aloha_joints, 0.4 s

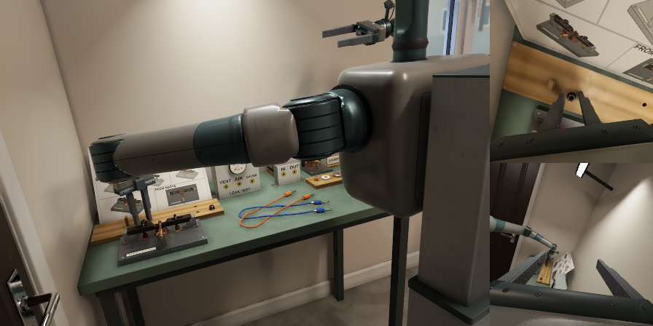R joints 59 40 6 111 -71 82 -24, 550 -245 562, 34 94 -7, 91 -30 28, 128. L joints 80 54 -90 69 -92 80 34, 678 509 35, 0 0 -100, 32 -95 0, 35. Torso joints 736. Base. Camera -408 618 546, 85 -41 -32, -46 -88 -10
[1.404, 0.940, -1.578, 1.204, -1.610, 1.401, 0.596, 0.27, 1.022, 0.698, 0.109, 1.931, -1.233, 1.431, -0.426, 1.00, 0.736, 0.000, 0.000, 0.000]

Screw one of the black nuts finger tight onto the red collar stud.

[1.403, 0.942, -1.579, 1.210, -1.618, 1.394, 0.602, 0.00, 1.022, 0.698, 0.109, 1.931, -1.233, 1.431, -0.426, 1.00, 0.736, 0.000, 0.000, 0.000]
